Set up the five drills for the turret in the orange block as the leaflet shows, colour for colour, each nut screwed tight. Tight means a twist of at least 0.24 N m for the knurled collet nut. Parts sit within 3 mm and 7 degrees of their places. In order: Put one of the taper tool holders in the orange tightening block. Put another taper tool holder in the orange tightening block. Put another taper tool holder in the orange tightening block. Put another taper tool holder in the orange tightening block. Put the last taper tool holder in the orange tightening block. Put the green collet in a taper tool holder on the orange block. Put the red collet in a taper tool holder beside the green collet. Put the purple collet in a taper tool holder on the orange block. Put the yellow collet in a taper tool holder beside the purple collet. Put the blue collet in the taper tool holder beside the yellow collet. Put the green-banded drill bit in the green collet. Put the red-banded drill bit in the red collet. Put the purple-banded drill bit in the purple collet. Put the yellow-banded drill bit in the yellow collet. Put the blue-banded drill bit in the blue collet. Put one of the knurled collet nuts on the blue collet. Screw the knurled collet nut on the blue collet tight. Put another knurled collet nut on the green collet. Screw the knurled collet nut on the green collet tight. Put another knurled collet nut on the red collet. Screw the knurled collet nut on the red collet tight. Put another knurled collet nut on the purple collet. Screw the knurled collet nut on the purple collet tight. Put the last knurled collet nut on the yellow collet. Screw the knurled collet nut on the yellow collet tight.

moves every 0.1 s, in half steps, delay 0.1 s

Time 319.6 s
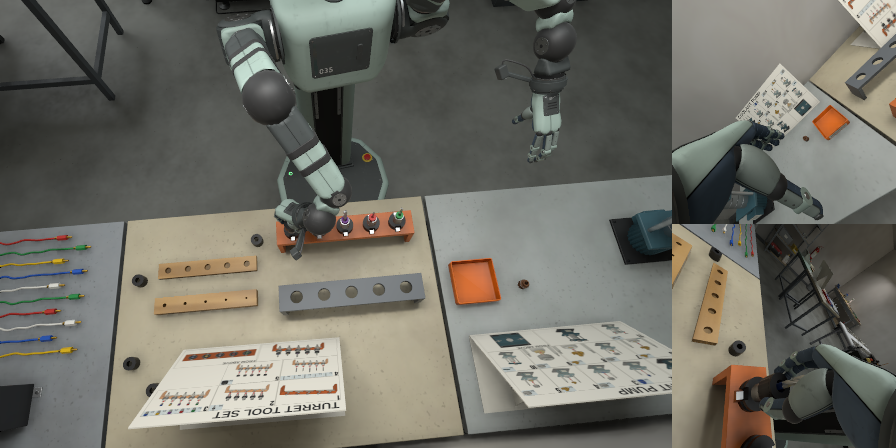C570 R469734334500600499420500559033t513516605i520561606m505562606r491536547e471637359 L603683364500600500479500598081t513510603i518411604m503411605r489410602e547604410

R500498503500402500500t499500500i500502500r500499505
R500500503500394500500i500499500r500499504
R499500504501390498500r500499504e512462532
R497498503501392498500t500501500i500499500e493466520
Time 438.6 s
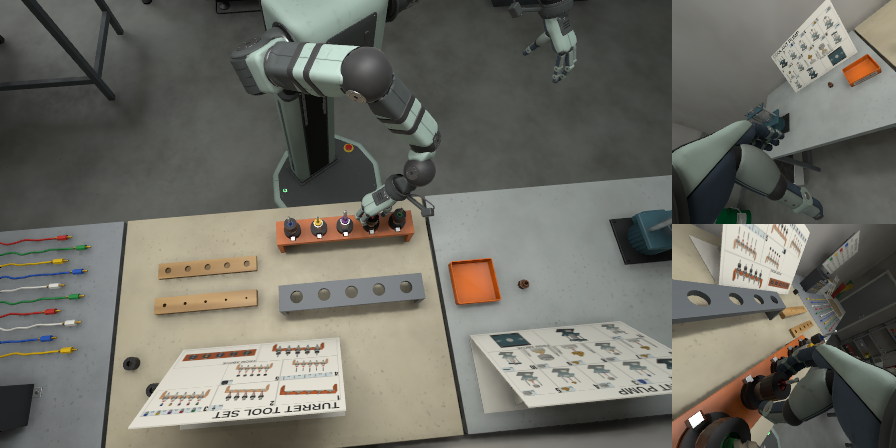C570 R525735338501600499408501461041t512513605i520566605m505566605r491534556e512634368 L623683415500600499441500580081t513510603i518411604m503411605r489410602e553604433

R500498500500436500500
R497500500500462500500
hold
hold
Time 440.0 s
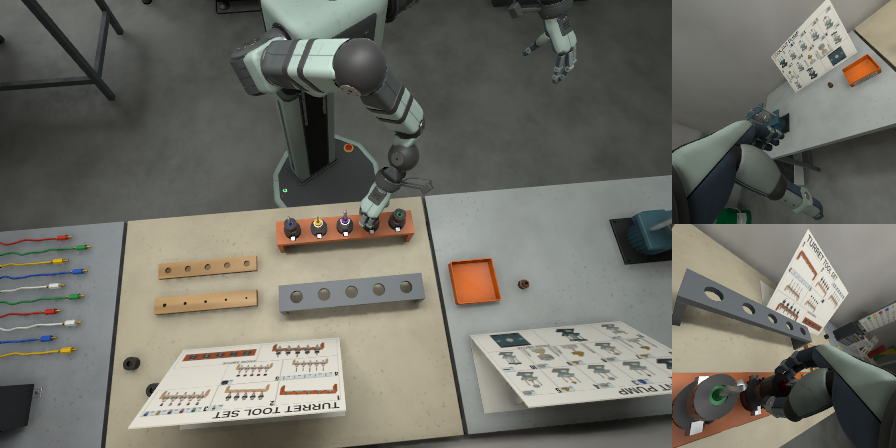C570 R525735338501600500434500425029t512520605i520561605m505563605r491534556e509630368 L623683415500600499441500580081t513510603i518411604m503411605r489410602e552604433

Rt502522492i499488497m500486496r500500498
Rt504534484i498480494m499479493r500500497
Rt504536482i497479493m499479491
Rt504536482i497479493m499478491r500500498
Rr500500498
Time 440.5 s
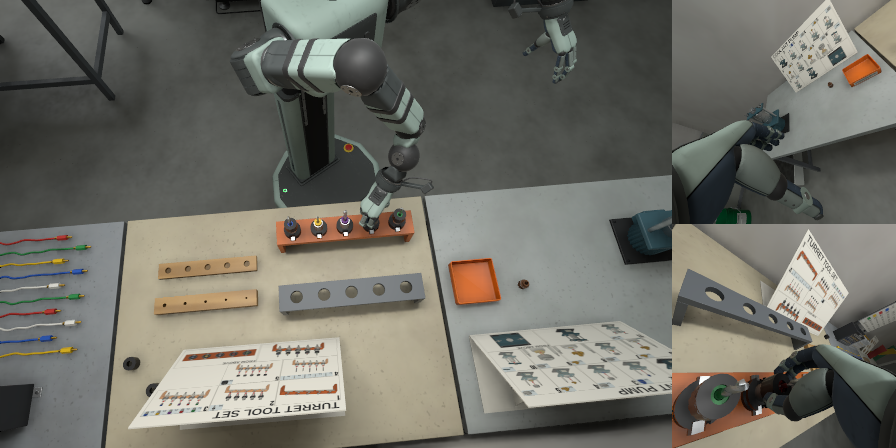C570 R525735338501600500434500425024t513523604i520558605m504561605r491534553e509630368 L623683415500600499441500580081t513510603i518411604m503411605r489410602e552604433

Rr500500498
Ri497481493r500500498
hold
R496500502500504500500t504536481r500501498
R497504500500508500500
R497504500500514500500
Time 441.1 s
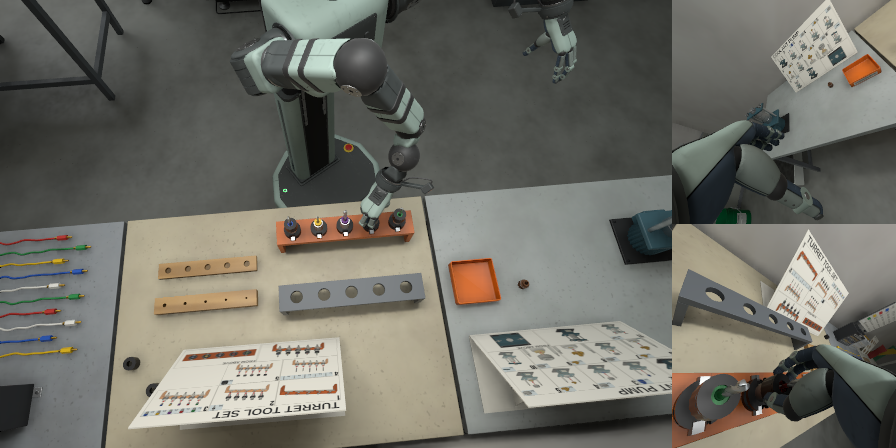C570 R525735338501600500434500425023t513523604i521557605m503561605r491534550e509630368 L623683415500600499441500580081t513510603i518411604m503411605r489410602e552604434

R496502502500518500500m502478491r500501498
R496502502500520500500
R496502502501520498500
R496502502501520498500
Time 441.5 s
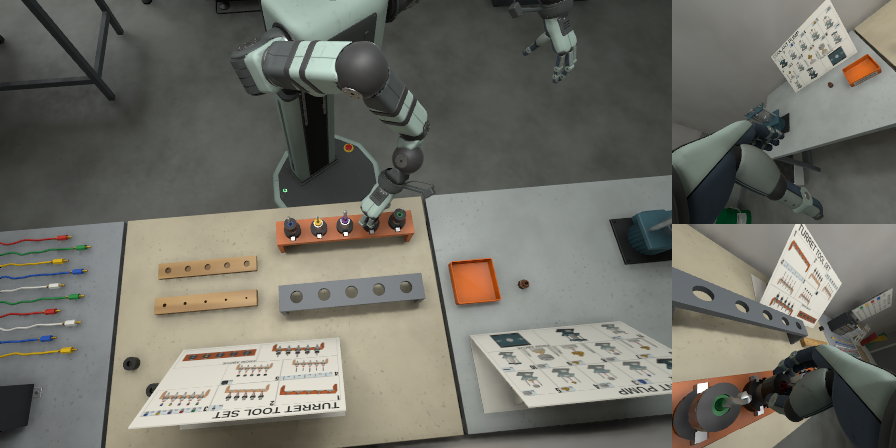C570 R525735338501600499426500433023t511523604i522556605m506562605r491536548e510632368 L623683415500600499441500580081t513510603i518411604m503411605r489410602e552604433

R496502502500520500500
R495502503500520500500t509536482
R495502503500520500500
R495502503501522498500t512536481r500501500
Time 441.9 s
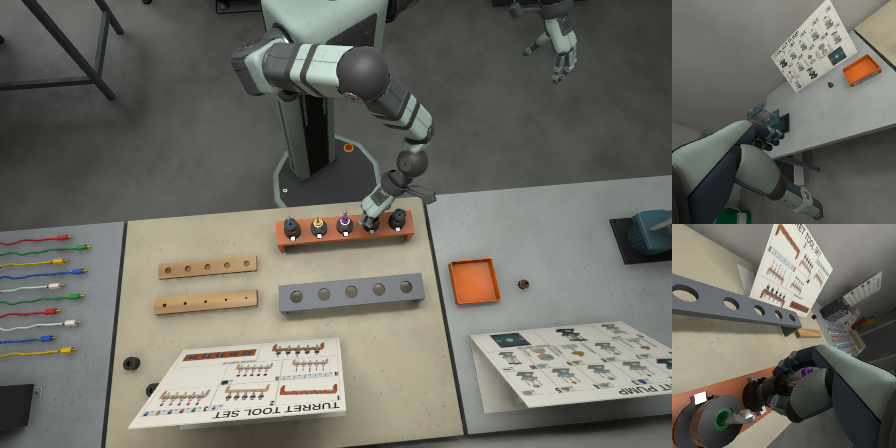C570 R525735338501600499417500443023t508523604i522555604m507562605r491536547e510634367 L623683415500600499441500580081t513510603i518411604m503411605r489410602e552604433

R495502503501522498500
R495502503502520501500
R493502505502520501500t514537481m496476490
R495502506500516500500
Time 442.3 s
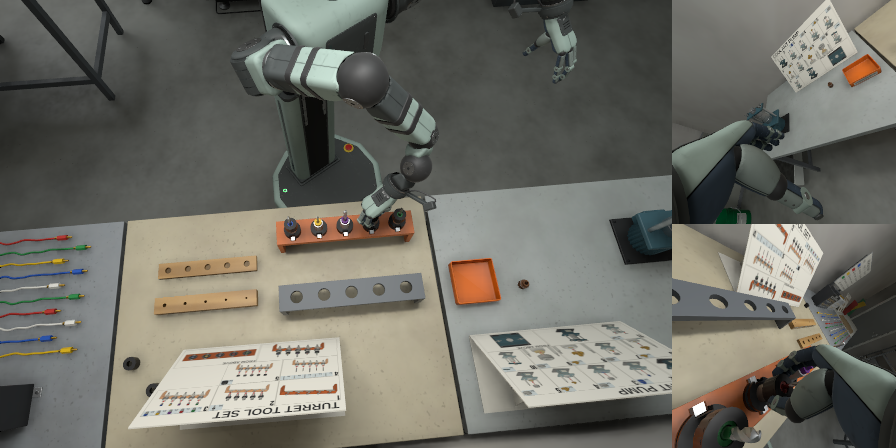C570 R525735338501600499411501455022t506524603i522554604m508562605r491537547e511635365 L623683415500600499441500580081t513510603i518411604m503411605r489410602e552604434

R495502506501512498500t516537480
R496498502500496500500
hold
Rt516538480
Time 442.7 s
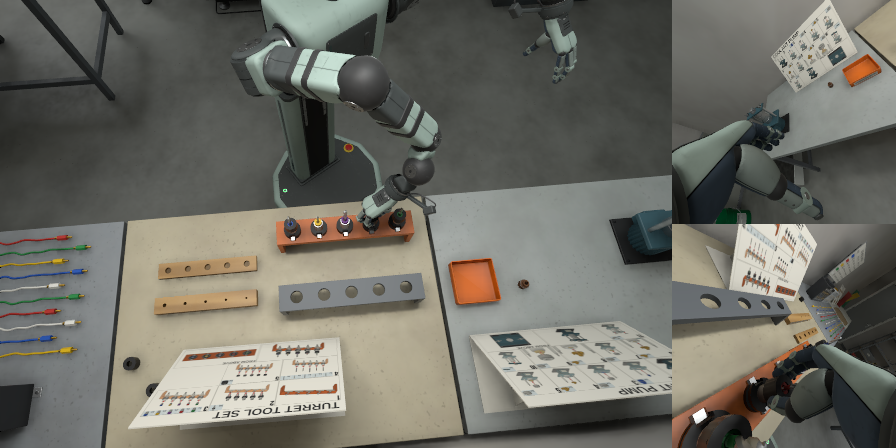C570 R525735337501600499409501459022t507523604i521554604m503563605r491537547e511636365 L623683415500600500441500580081t513510603i518411604m503411605r489410602e552604434

hold
hold
Rt498510495i499499500m502489497
Rt491480507i502504501m499516506
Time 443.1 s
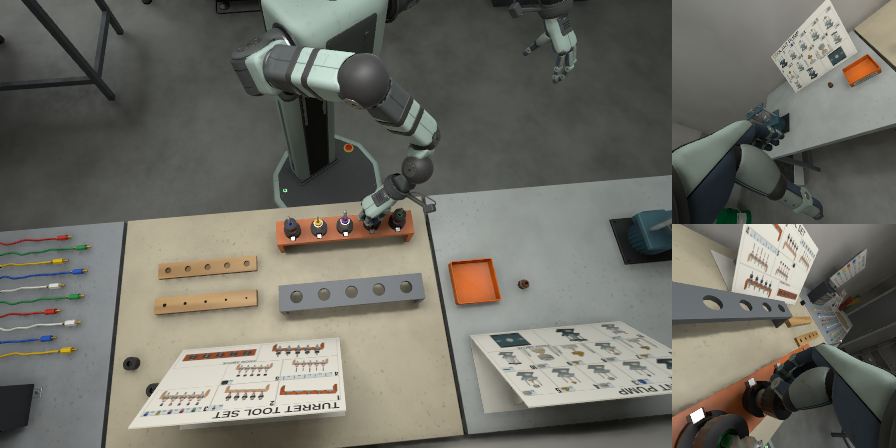C570 R525735337501600499409500458000t522544597i519549602m503545599r491537547e511636365 L623683415500600499441500580081t513510603i518411604m503411605r489410602e552604434

Rt490477507i502504501m499519507
Rt490480506i502505501m499515504
hold
Rt491487503i500503501m500503501
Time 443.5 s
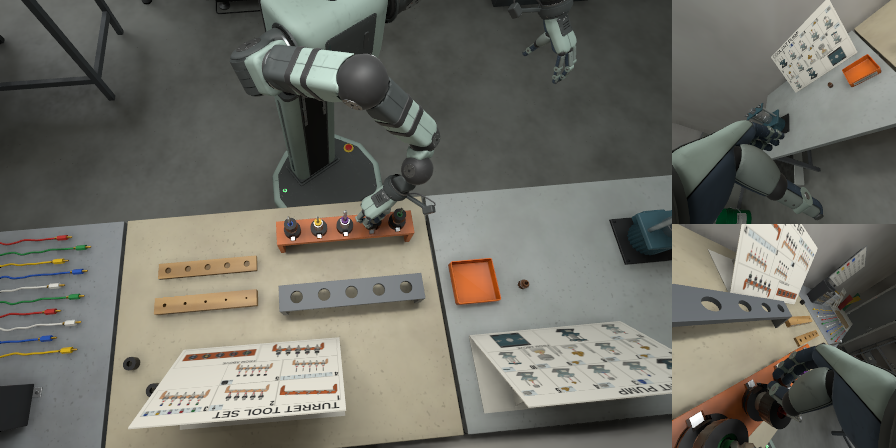C570 R524735336501600498409500459011t518534601i521554603m503561605r491537547e511635365 L623683415500600500441500580081t513510603i518411604m503411605r489410602e552604433

Rt489482502i500505501m500505500
Rt490473502i500509501m501508500r500498503
Rt490467501i499511501m502509500r500498505
Rt489465500m502506500r500498506
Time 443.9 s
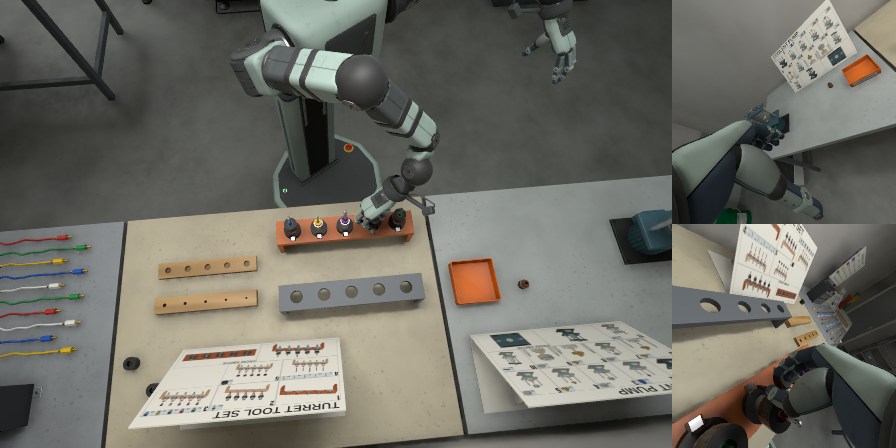C570 R524734336501600498409500460022t517529602i521560605m503568606r491536548e510635365 L622683415500600500441500580081t513510603i518411604m503411605r489410602e552604433

Rt488468498i499505500m502502500r500499505
Rt487470497m501499500
Rt486471496m501497500r500500502
Rt485472495
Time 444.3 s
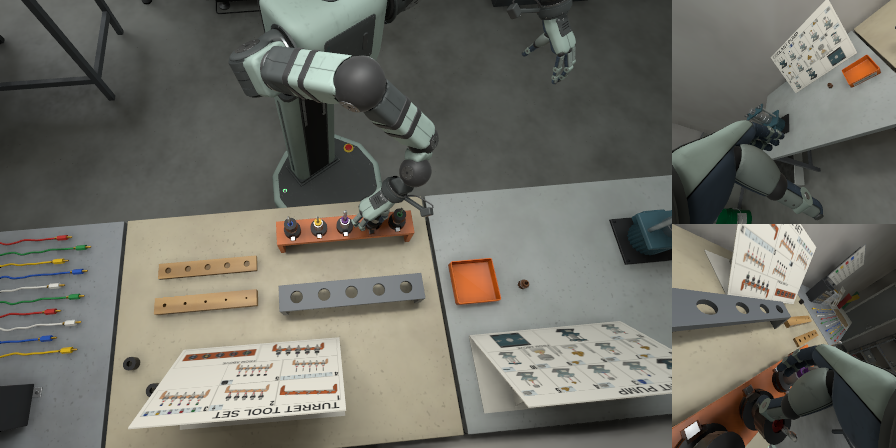C570 R523734335501600498408500460043t518515604i520568605m505573606r491534554e510635364 L622682414500600500441500580081t513510603i518411604m503411605r489410602e552604433

Rt484474495m500497500
Rt484476495
Rt484479495
Rt483481495
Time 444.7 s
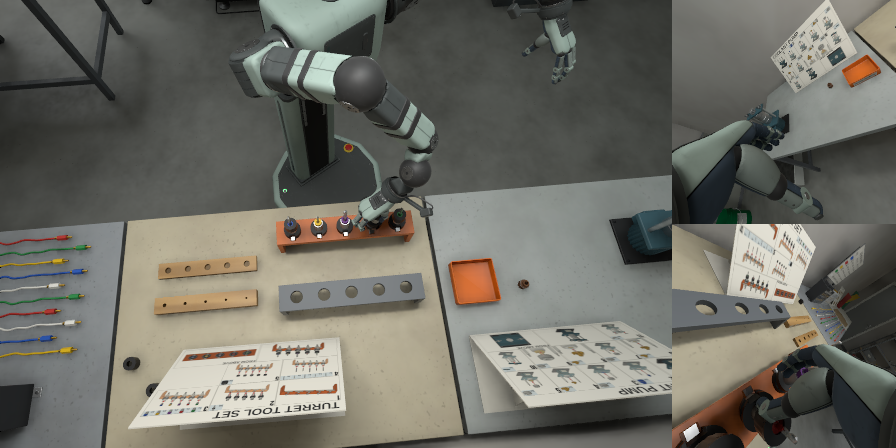C570 R523734335501600497408500461042t517514605i520568605m505570606r491534555e510635364 L622682414500600500441500580081t513510603i518411604m503411605r489410602e552604434

Rt484483496
Rt484485496
Rt483486496
hold
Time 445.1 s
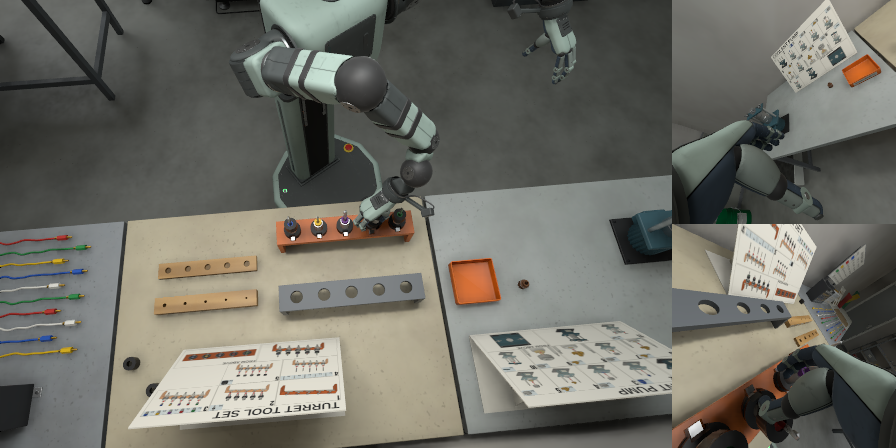C570 R524734335501600498408500460040t517516602i520568605m505569606r491534555e510635365 L622683415500600500441500580081t513510603i518411604m503411605r489410602e552604434

R501502517t483489497
Rt483489498
R498500514
R495498509t482490497
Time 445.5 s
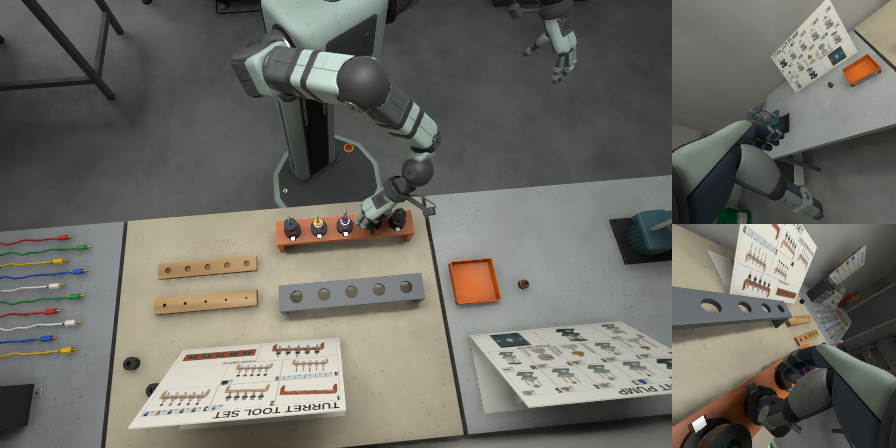C570 R525735336501600498408500460044t515512602i520568605m505569606r491534555e511636365 L623683415500600500441500580081t513510603i518411604m503411605r489410602e552604434

R493496505
R492494501t482492497
R491494498
R493492496
